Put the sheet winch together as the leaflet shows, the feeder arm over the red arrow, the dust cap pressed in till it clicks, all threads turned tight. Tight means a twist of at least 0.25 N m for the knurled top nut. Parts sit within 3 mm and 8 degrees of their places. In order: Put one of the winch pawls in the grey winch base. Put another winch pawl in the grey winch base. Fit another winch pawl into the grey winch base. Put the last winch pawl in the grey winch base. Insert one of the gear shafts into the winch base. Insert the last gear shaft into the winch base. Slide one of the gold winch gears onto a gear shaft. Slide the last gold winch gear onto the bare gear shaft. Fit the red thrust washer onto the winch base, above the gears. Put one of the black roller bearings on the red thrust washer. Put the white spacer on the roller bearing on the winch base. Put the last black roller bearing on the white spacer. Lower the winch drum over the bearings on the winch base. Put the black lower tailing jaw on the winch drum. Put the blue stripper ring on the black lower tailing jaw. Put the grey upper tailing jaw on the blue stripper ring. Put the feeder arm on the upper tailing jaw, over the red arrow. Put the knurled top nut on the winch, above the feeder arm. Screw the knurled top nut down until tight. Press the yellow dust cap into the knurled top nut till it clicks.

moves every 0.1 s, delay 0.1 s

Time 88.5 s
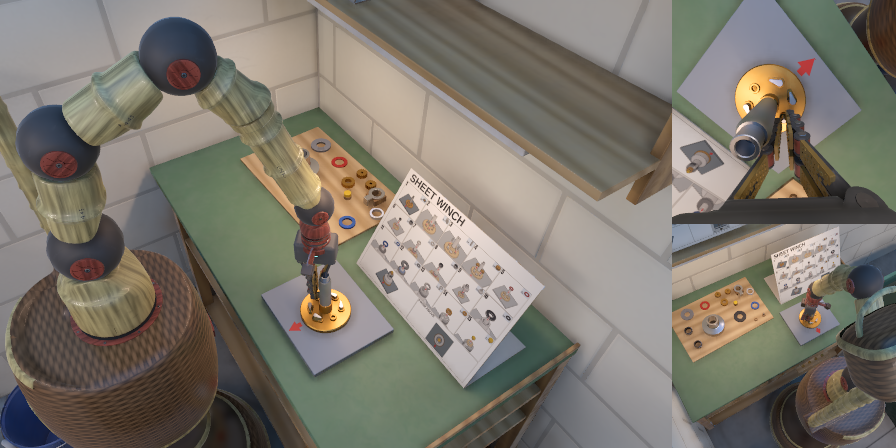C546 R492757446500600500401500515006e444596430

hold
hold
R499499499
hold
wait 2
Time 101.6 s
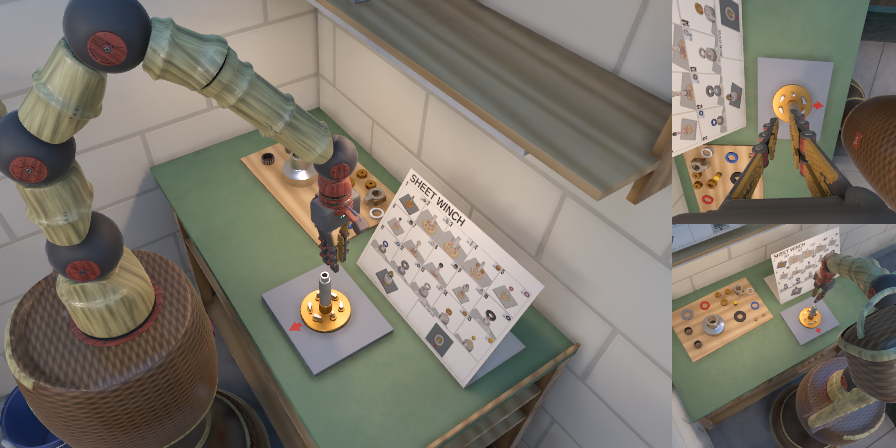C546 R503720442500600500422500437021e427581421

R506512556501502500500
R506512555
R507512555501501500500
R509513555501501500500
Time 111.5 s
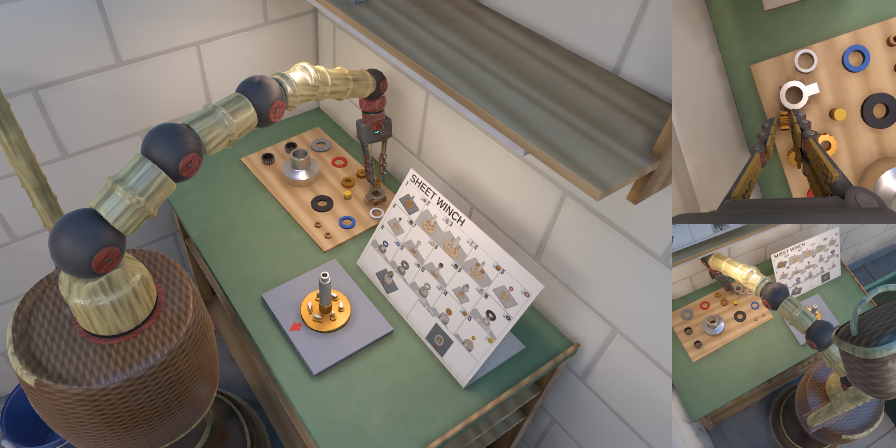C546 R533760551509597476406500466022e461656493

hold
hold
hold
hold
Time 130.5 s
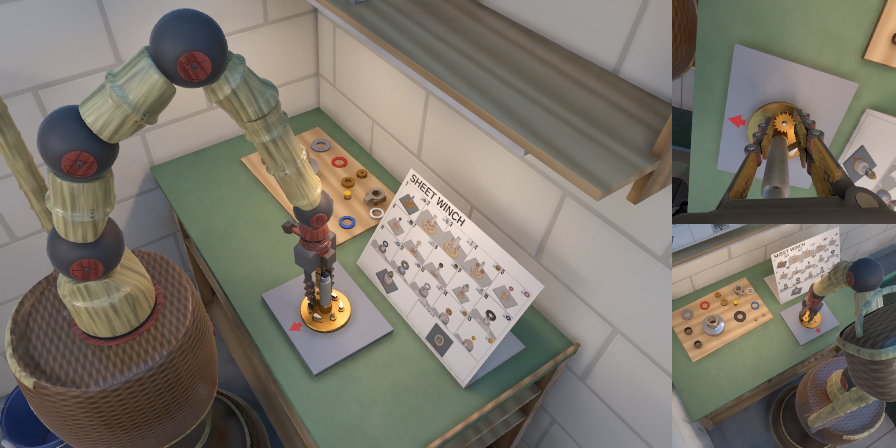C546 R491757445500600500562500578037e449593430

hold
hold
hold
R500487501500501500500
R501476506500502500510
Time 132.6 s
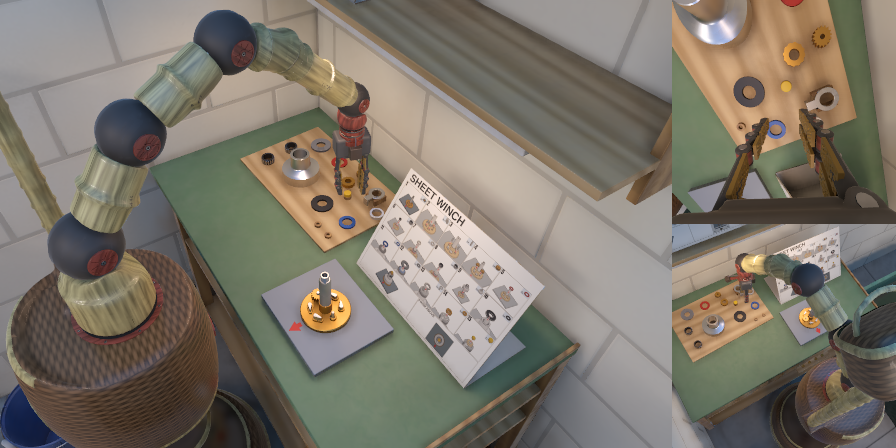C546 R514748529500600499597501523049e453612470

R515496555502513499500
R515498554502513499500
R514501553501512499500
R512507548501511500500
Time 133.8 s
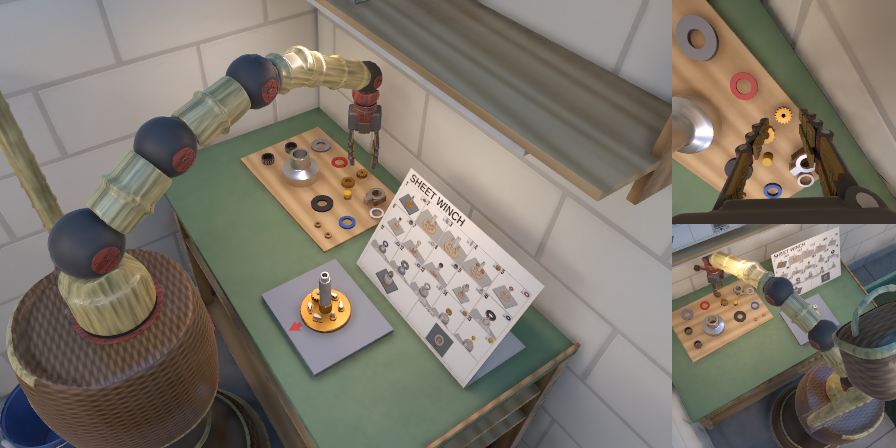C546 R523755565500600500600500495049e459643491

hold
hold
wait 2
R499497498
hold
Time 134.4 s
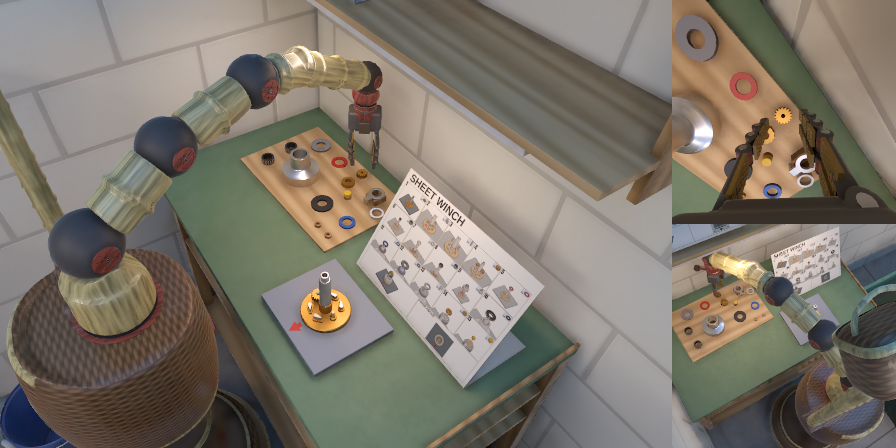C546 R523755564500600500600500495049e459643491

hold
hold
R499505498
R499511498
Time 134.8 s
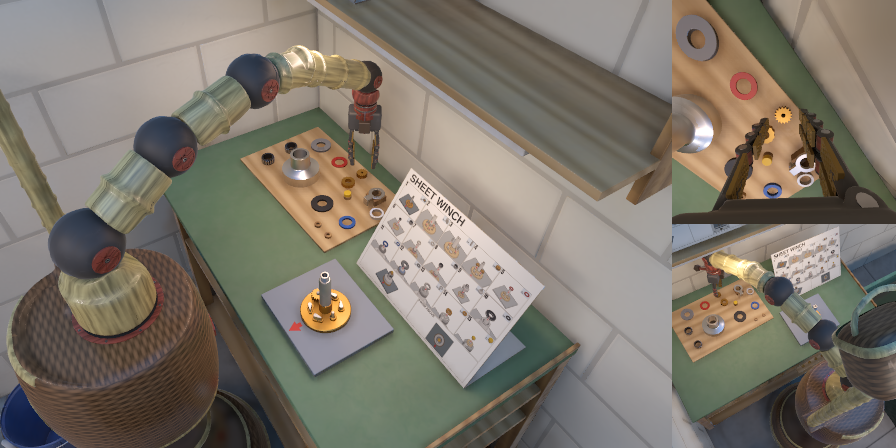C546 R523755564500600500600500495049e459643491

R498516498
R499516498
R498513498
R499508498
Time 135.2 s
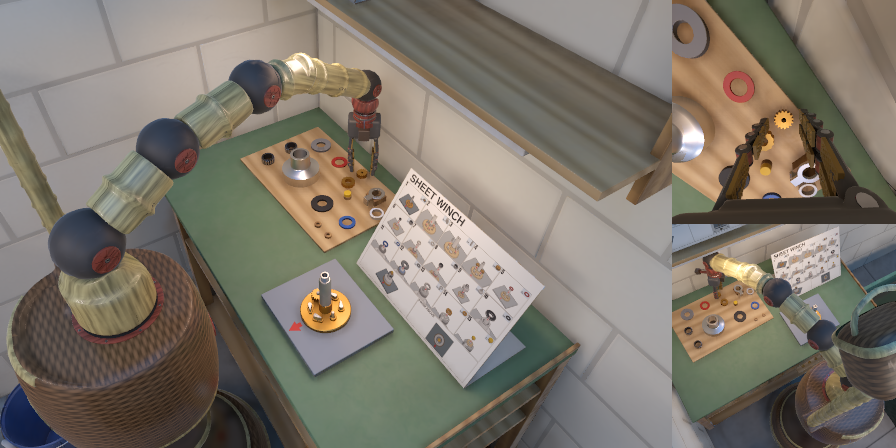C546 R523763564500600500600500495049e460648492

hold
R499500498
R499498498500499500473
hold
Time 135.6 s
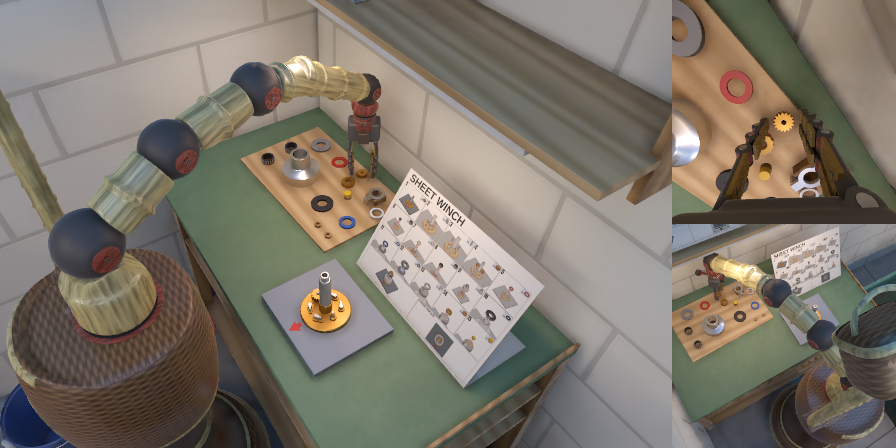C546 R523764564500600500600500495049e460648492

hold
hold
hold
hold
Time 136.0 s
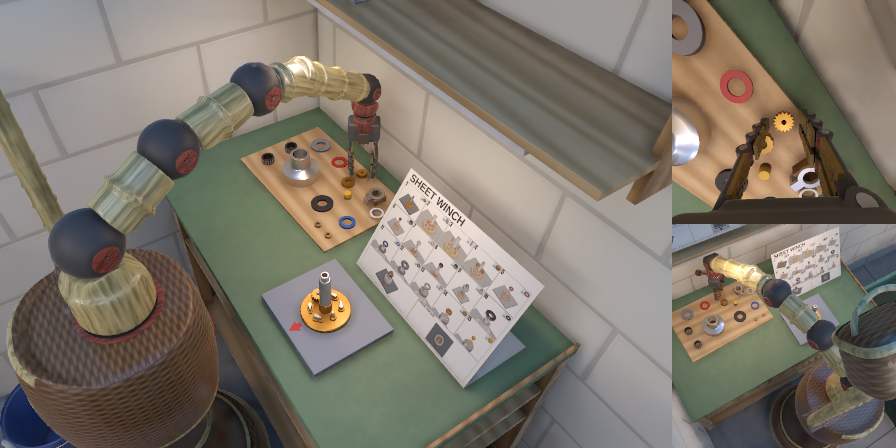C546 R523764564500600500600500496046e460648492

hold
hold
hold
hold
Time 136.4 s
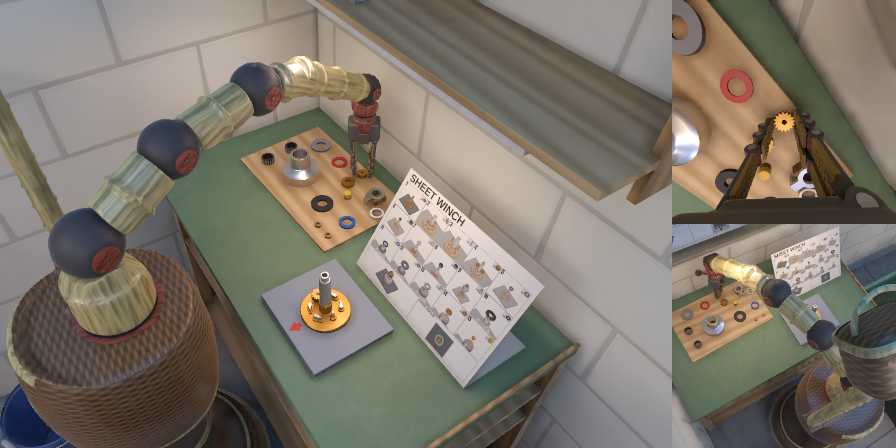C546 R523764564500600500600500496032e460648492

hold
hold
hold
hold
R499486499
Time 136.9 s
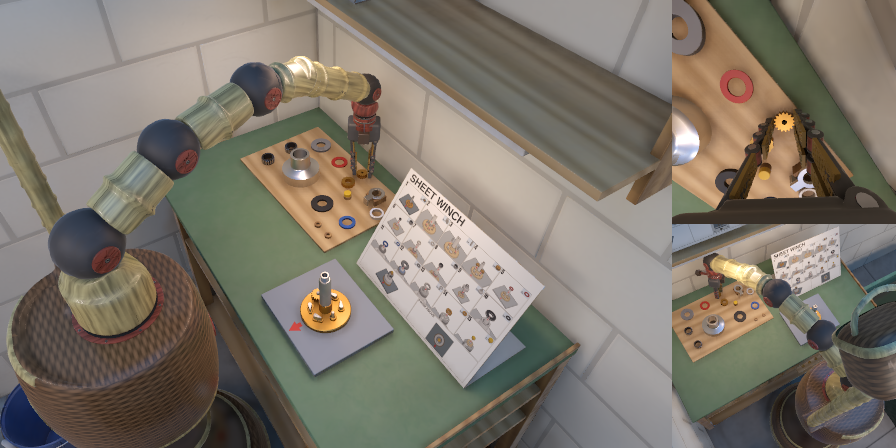C546 R523764564500600500600500496031e460648492

R499475496
R497468481
R493471462500499500500
R491474450
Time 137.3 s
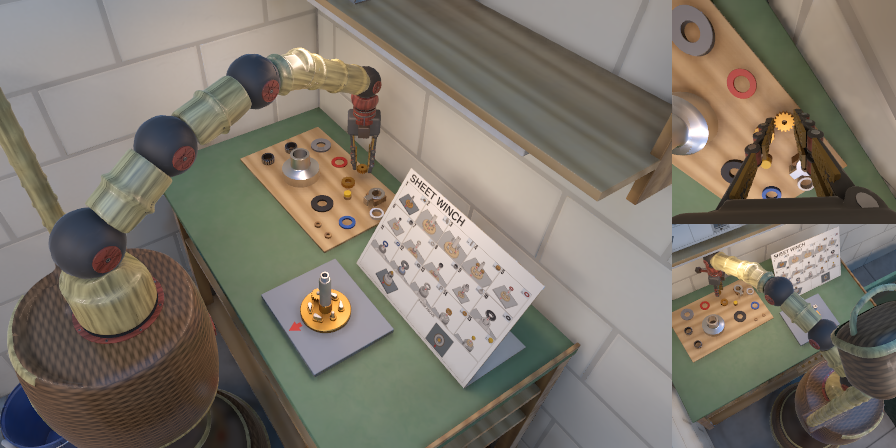C546 R522755559500600500600500496031e458635486

R491477445500498500500
R491481444
R491481445499498501500
R490481445
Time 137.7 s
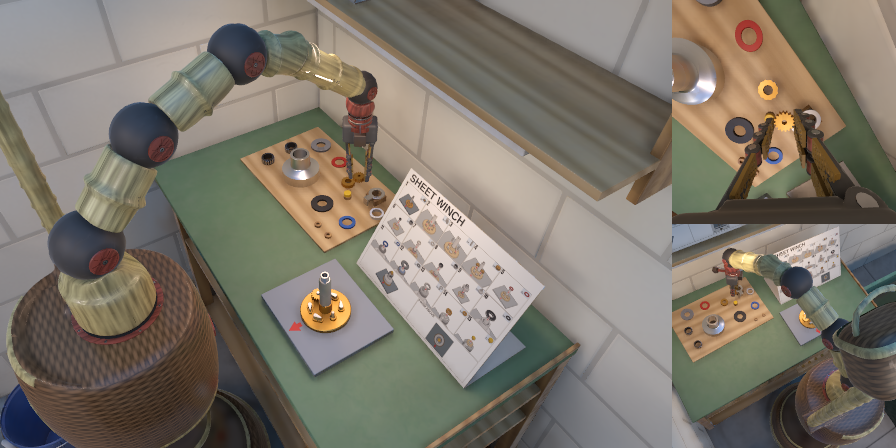C546 R518747537501600501600499498031e454615473

R490481444498498501500
R491481444
R491481444499498500500
R491481444499498500500
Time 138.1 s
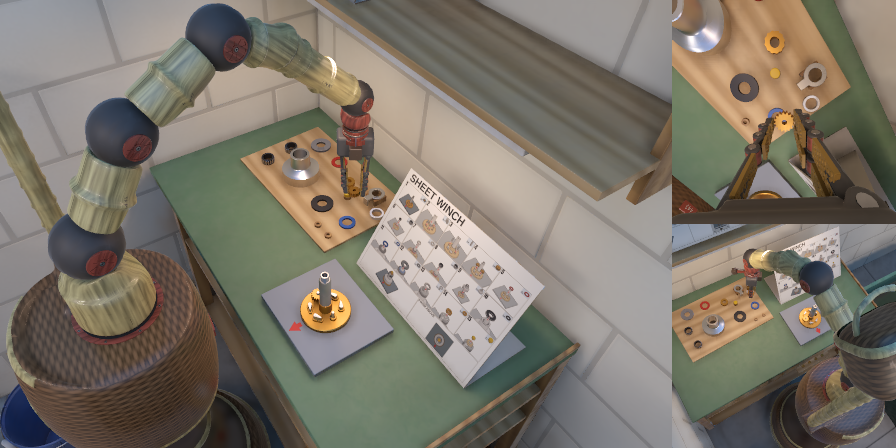C546 R514739514501600501600499500031e450601459

R491481444499498501500
R491481444499498501500
R491481444
R491481444499498500500
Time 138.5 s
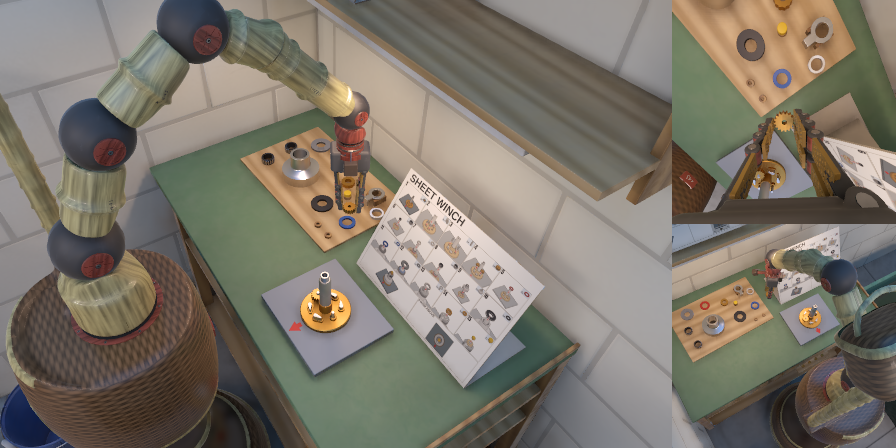C546 R511733493500600501600500503031e445593448

R491480444
R491481444499498501500
R492481444499498501500
R492481444498498500500
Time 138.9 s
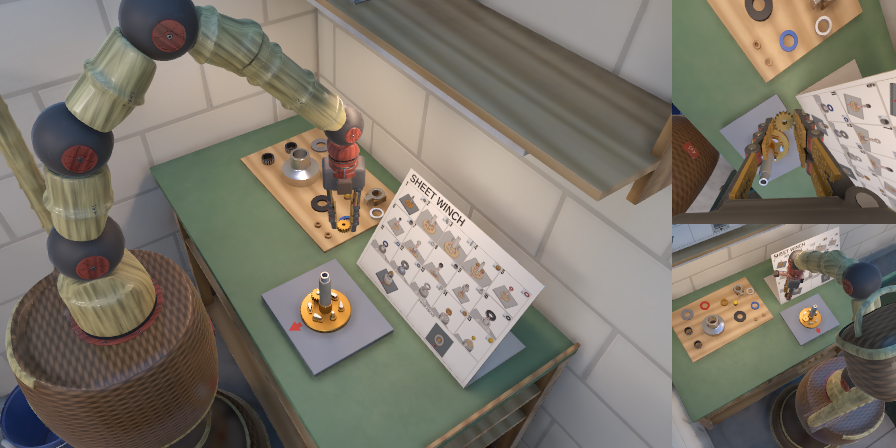C546 R506725470501600501600499505031e437584434

R491481444498498500500
R491481444
R491484445499498501500
R493499450
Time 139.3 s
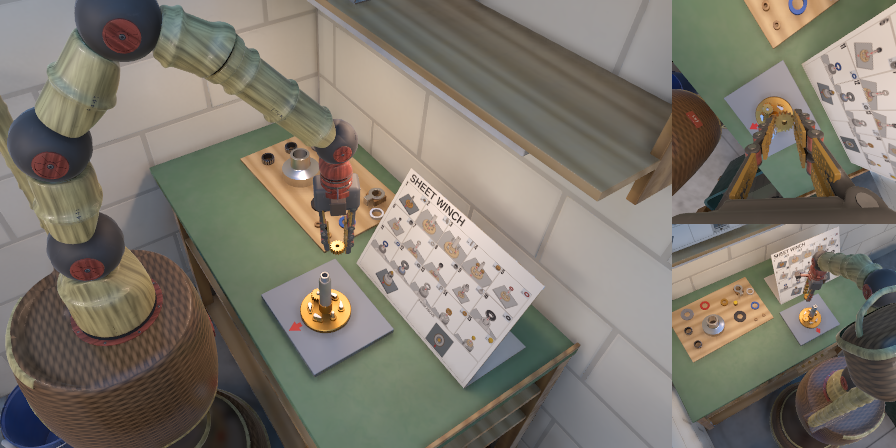C546 R503718447501600501600499508031e428578423

R494518458499499500500
R497538475
R500551491
R501557499
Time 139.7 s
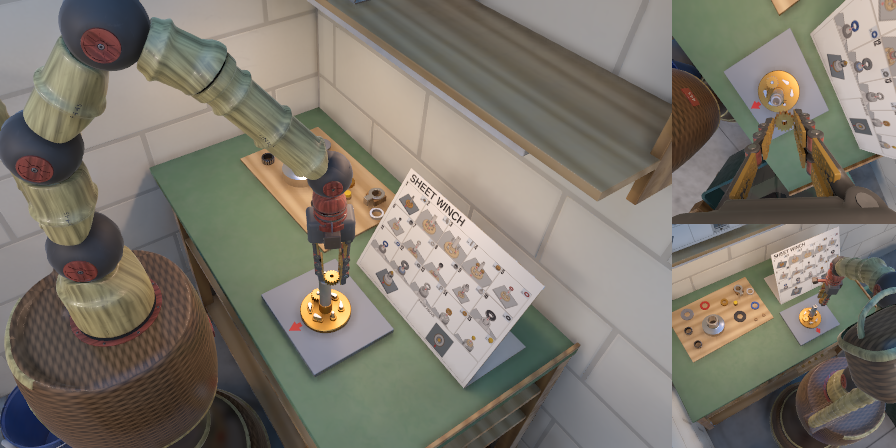C546 R500725430500600501600500510031e429579417

R500554500
R499542500
R499528500
R500513500
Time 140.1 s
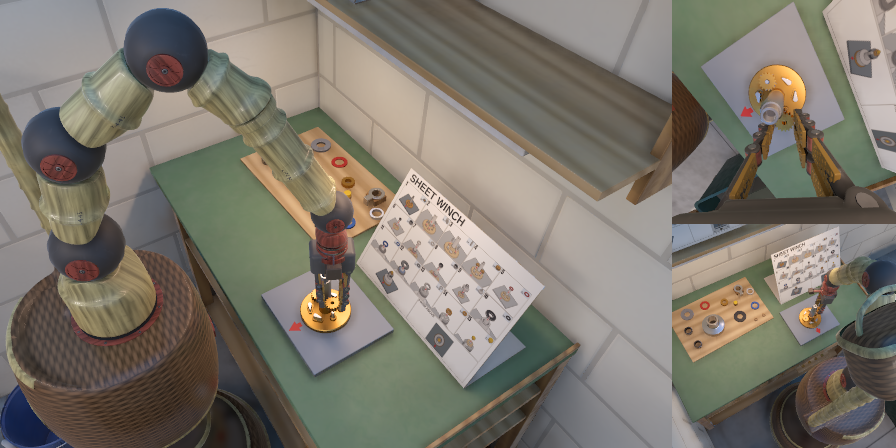C546 R500748430500600500600500510031e446590420

R500504500
hold
hold
hold
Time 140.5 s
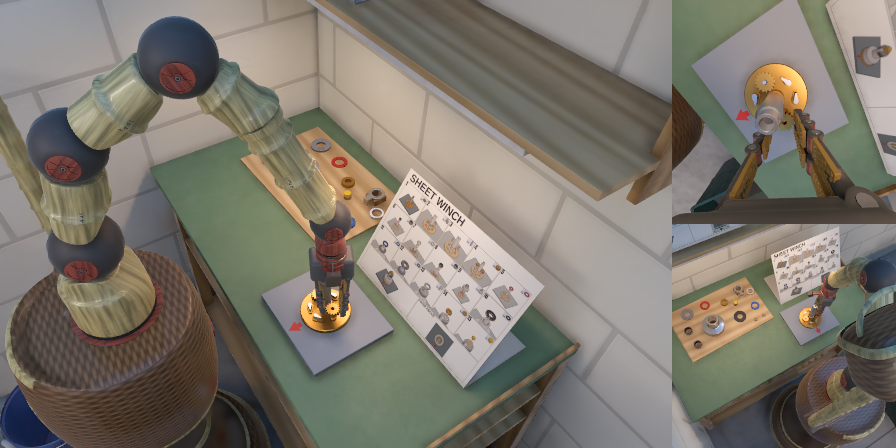C546 R500751430500600500600500510031e447591420

hold
R500499501
R500499502
hold
R499498500
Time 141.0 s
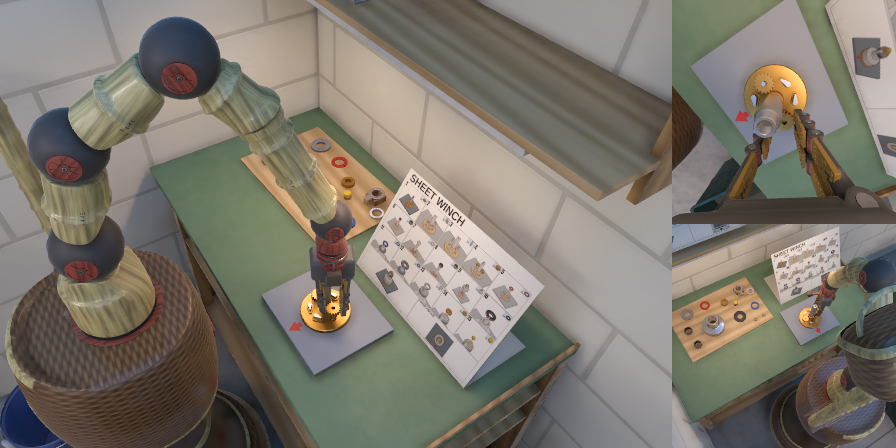C546 R500751430500600500600500510031e448591421

hold
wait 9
R498498499
hold
hold
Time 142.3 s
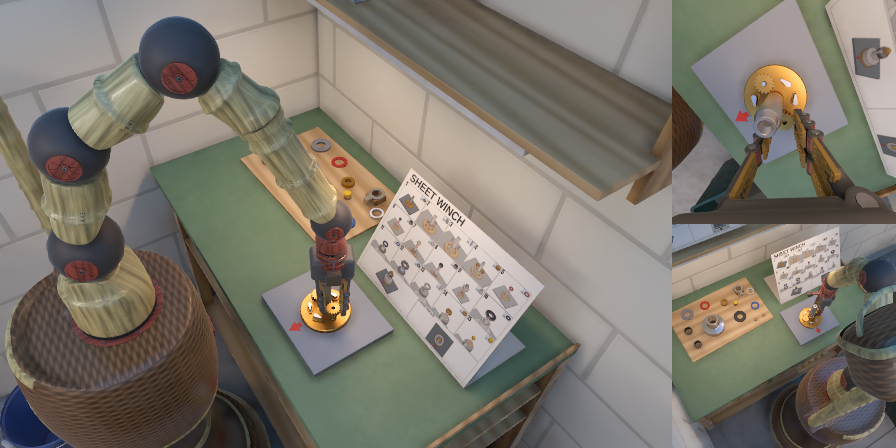C546 R500751430500600500600500510031e447591421

hold
R499500500
R499502500
R499503500
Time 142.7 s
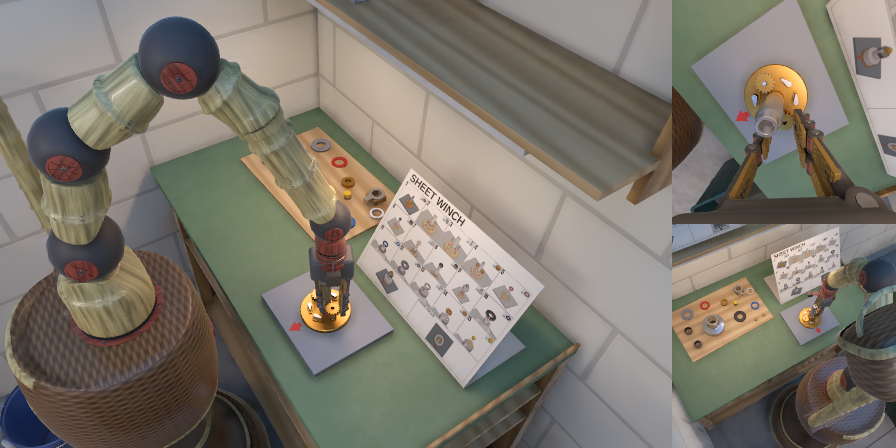C546 R500752430500600500600500510031e448592421

R499503500
R499503500
R499503499
R499504499
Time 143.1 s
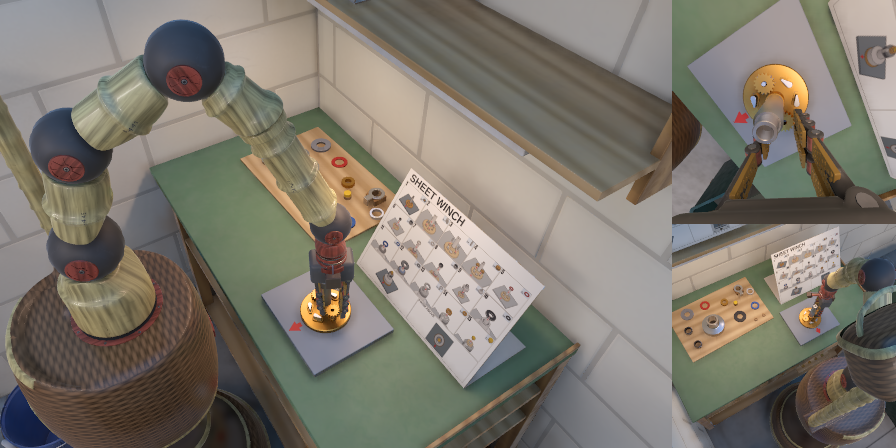C546 R500753430500600500600500510031e449593421

R499504500
R499504500
R499503500
R499504500
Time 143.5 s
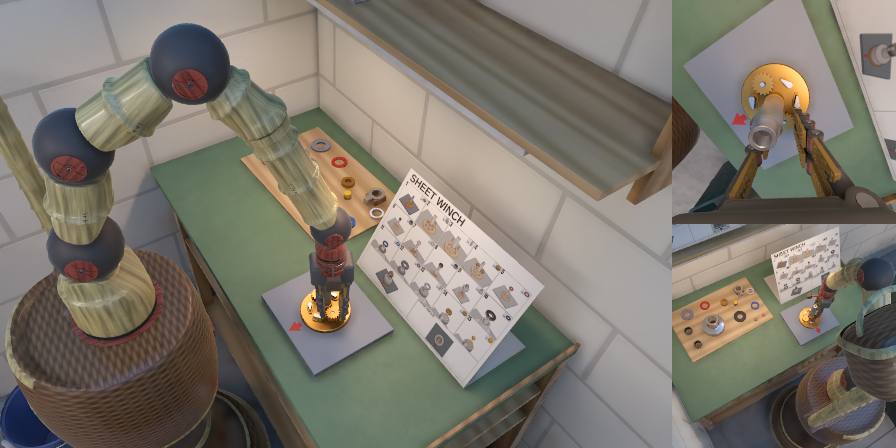C546 R500756430500600500600500510031e450594421

R499504499
R499503499
hold
hold
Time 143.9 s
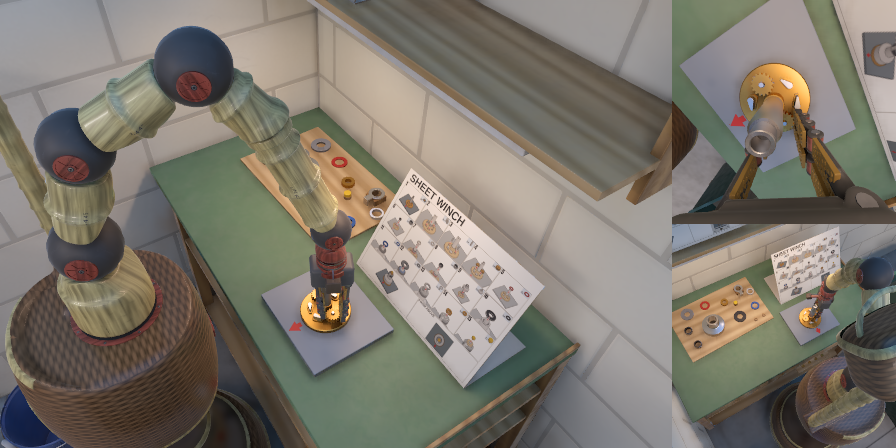C546 R500757430500600500600500510031e452595421

R499498500
hold
hold
R499498499
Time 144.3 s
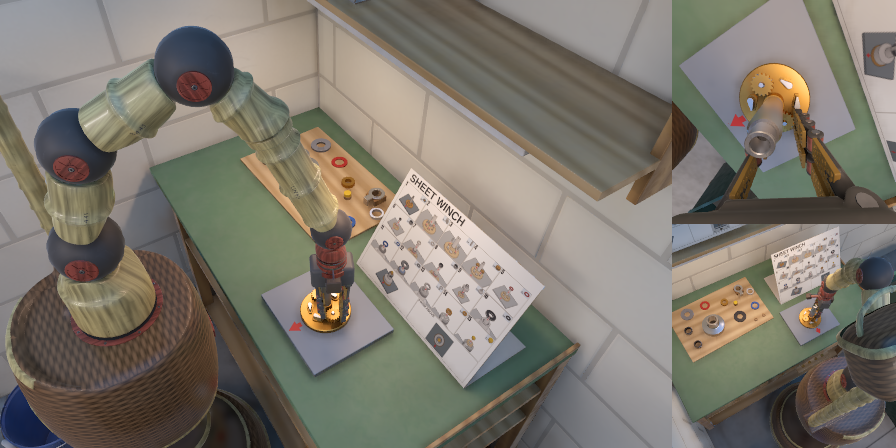C546 R500757430500600500600500510031e452595422

R499498499500500500510
R499499499500500500508
hold
hold
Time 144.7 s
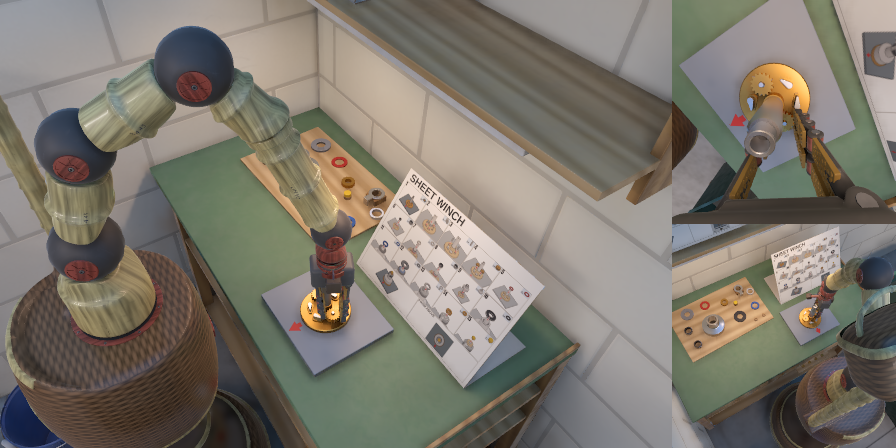C546 R500757430500600500600500510031e452595421

hold
hold
hold
hold
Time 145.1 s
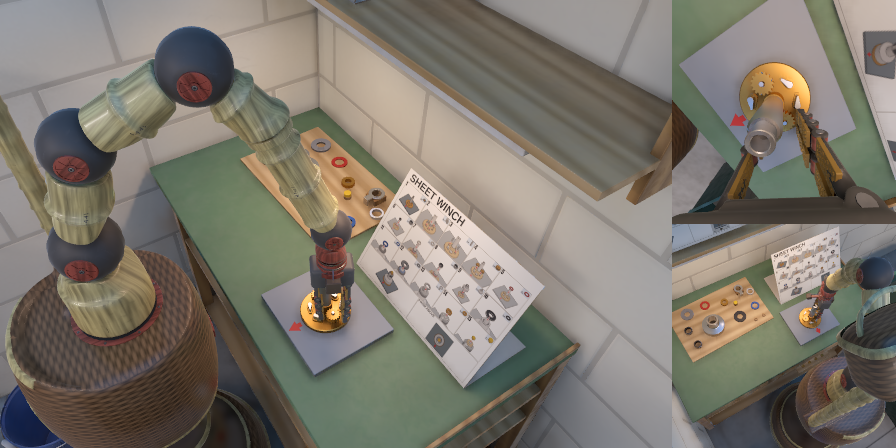C546 R500757430500600500600500510039e452595421

R499486500
R499473500
R499456500
R498446501
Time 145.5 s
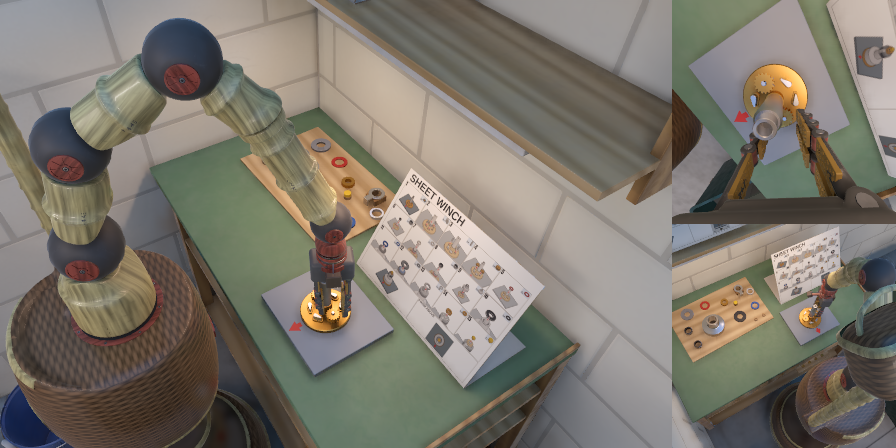C546 R500748430500600500600500510039e445589420

R499441507
R500444515500500501529
R501458531500499501500
R502474546
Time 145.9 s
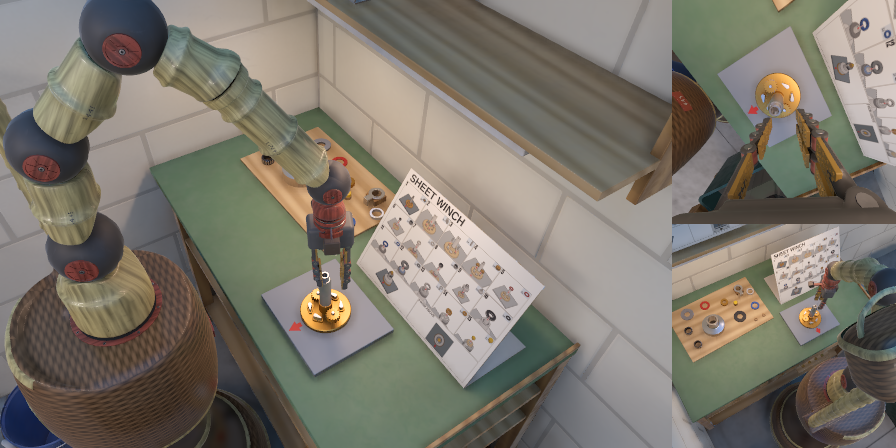C546 R500726437501600500599499510039e430580420

R502492556
R502504559
R501510559
R501510558501499500500
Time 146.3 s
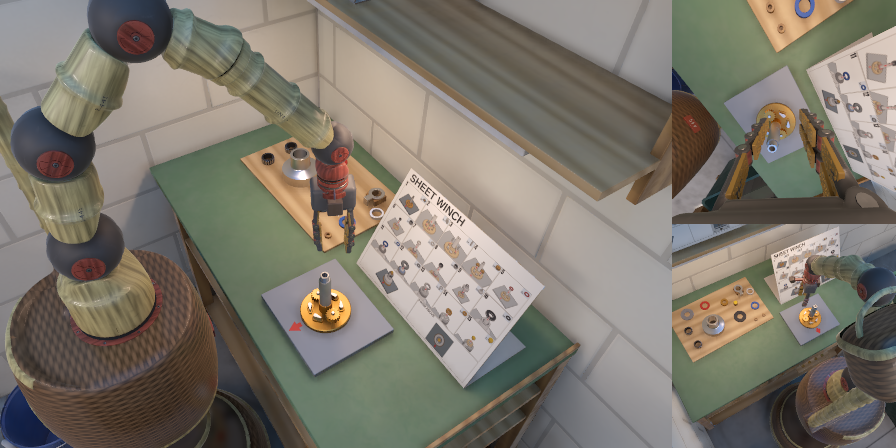C546 R501726461500600499599500511059e433582430

R501510558
R501511558501499500500
R501511558
R501511558502499500500
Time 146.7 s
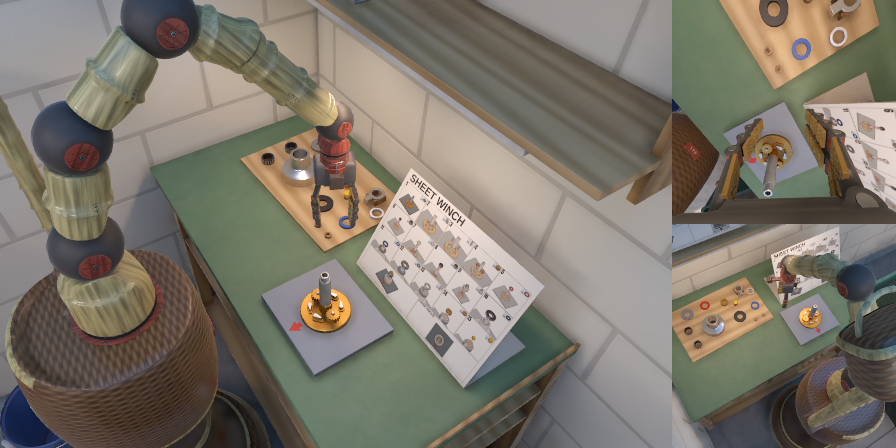C546 R502731485500600498599500512068e439588444

R502511558
R502511558
R502510558501499500500
R501510558
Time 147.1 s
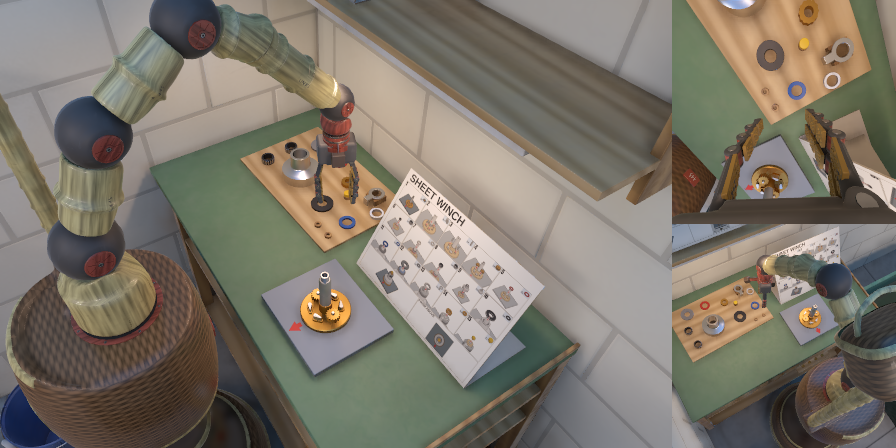C546 R503735510500600498599500513068e443597458

R501511558
R501511557502499499500
R502510557
R502510557
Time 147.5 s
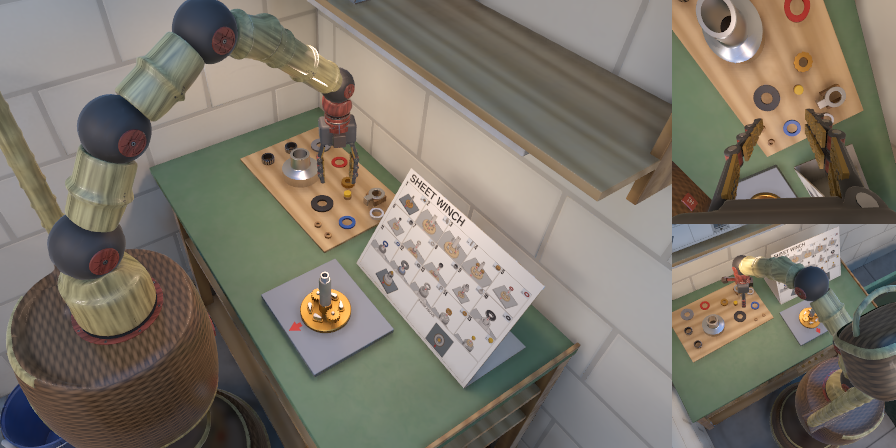C546 R504740531500600499599500514068e445605469

R502511558501499500500
R502512557
R501511557
R501511557
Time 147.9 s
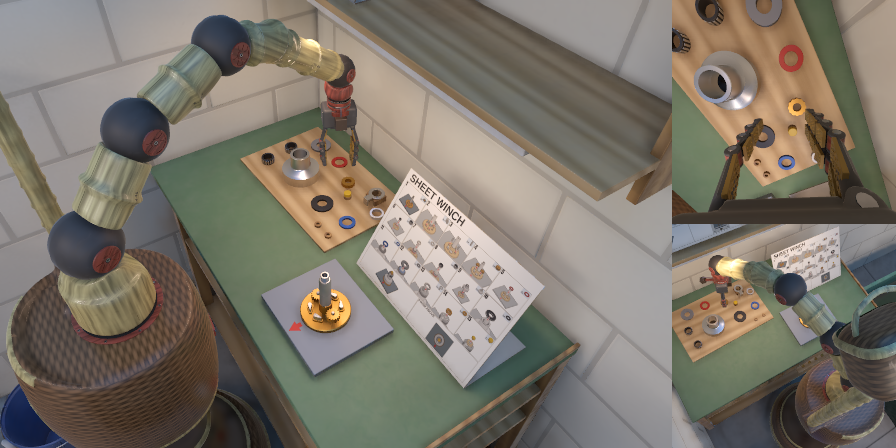C546 R505746559500600498599500515068e448624487

R501514555502499500500
R501518549
R501523531
R500524512
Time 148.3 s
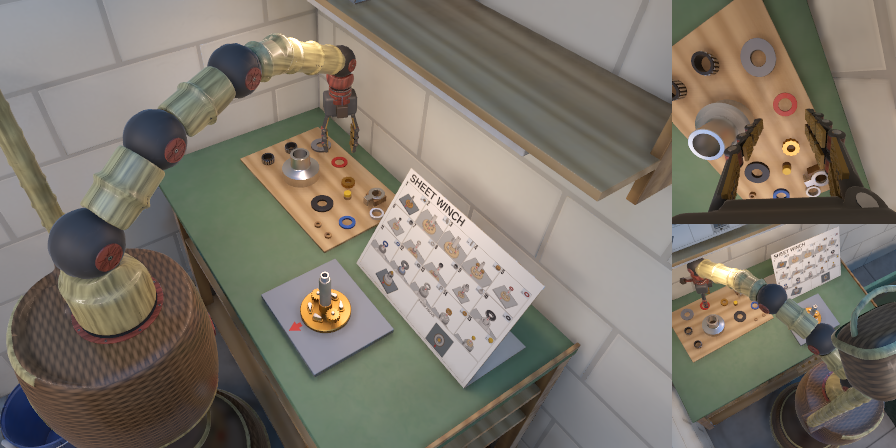C546 R506753579499600499599501516068e450645498

R500515500
hold
R499498498
hold
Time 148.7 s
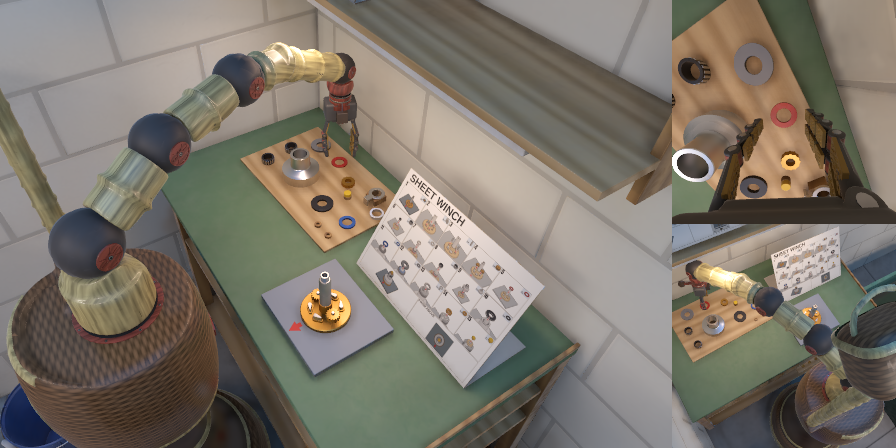C546 R506757580500600500599500516068e450647499

hold
hold
R500498498
hold
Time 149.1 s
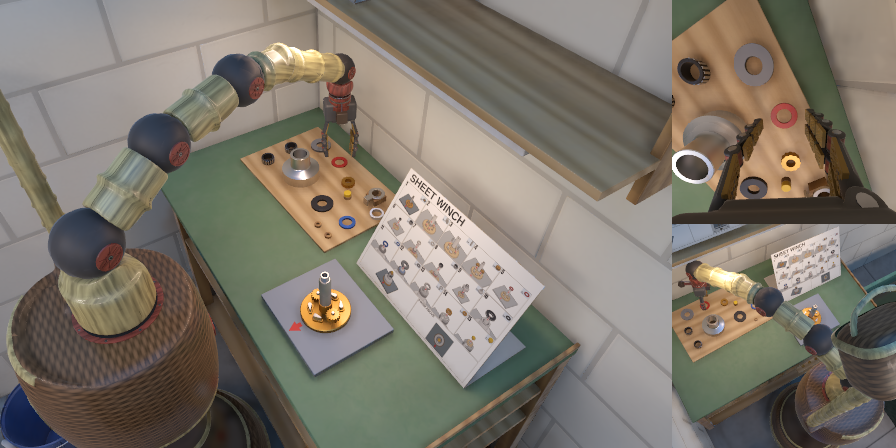C546 R506758580500600500599500516068e450648499

hold
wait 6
R499497497
hold
hold
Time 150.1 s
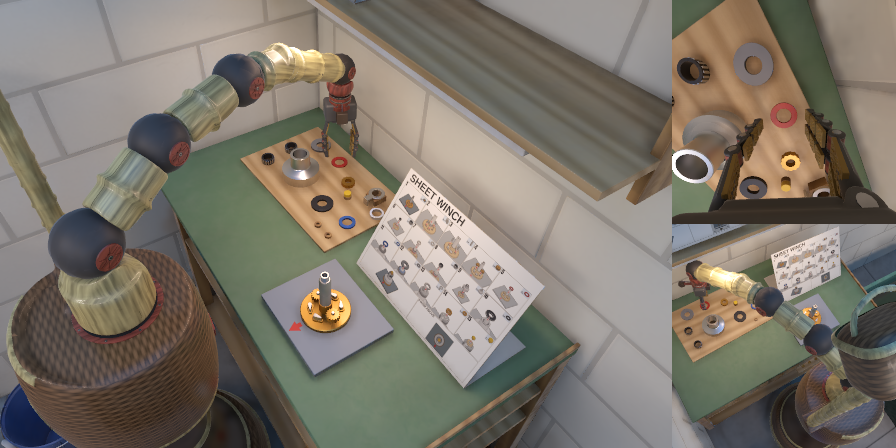C546 R506758580500600500599500516068e450647499

hold
R499508499
R499517499
R499521498
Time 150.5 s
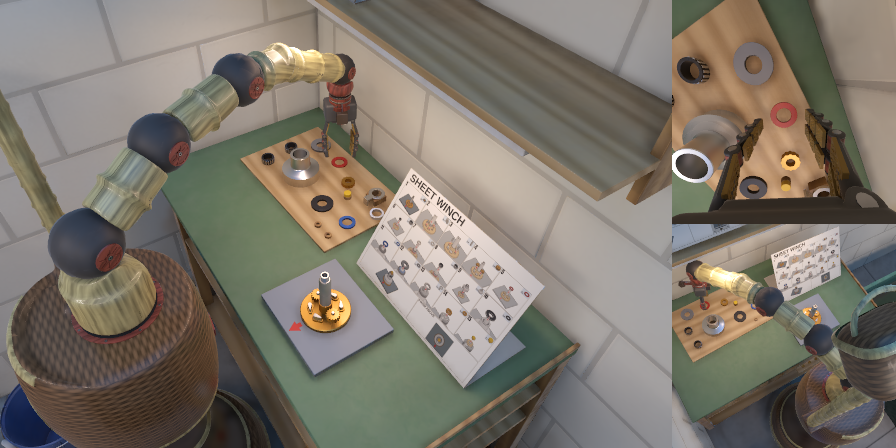C546 R506760580500600500599500516068e451650499

R499515499
R499507498
R499500498
hold
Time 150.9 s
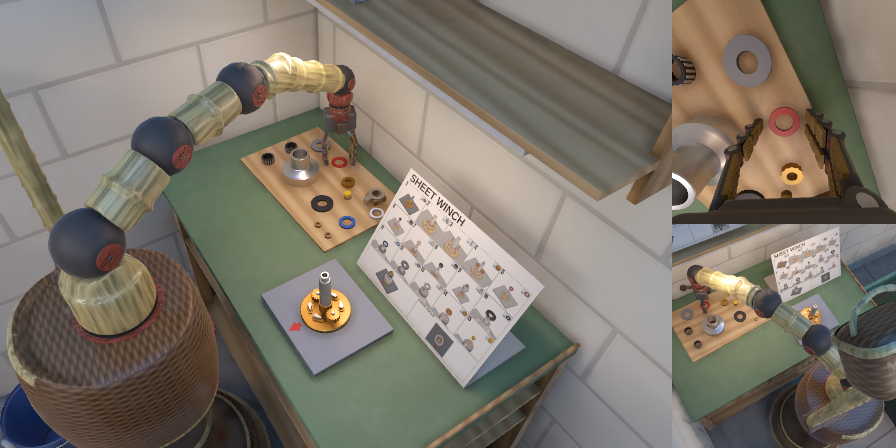C546 R506767580500600500599500516068e451653500

R499498498500500500473
hold
hold
hold
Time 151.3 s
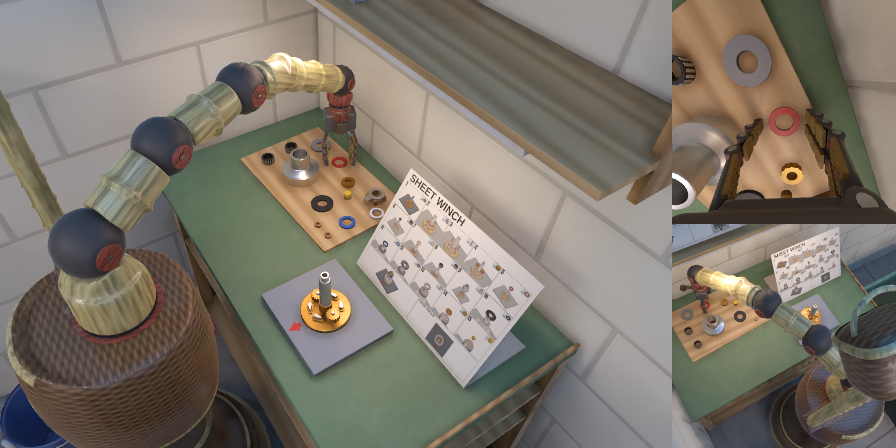C546 R506766580500600500599500516068e451653500

hold
hold
hold
hold
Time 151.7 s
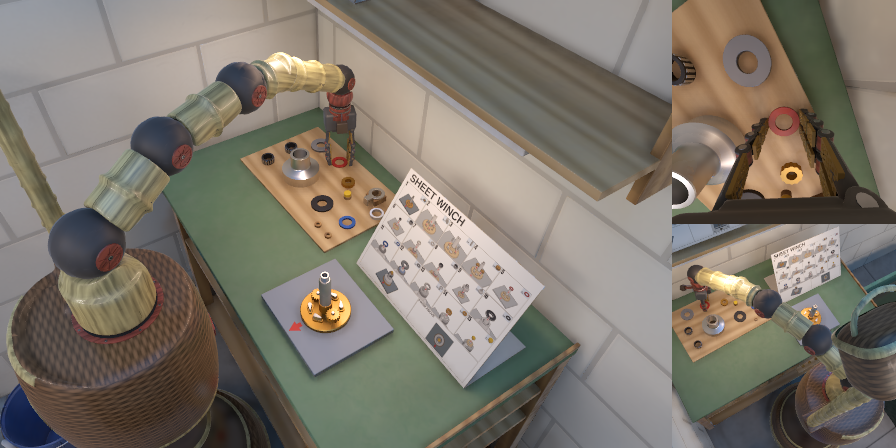C546 R506766580500600500599500516049e451653500

hold
hold
hold
hold
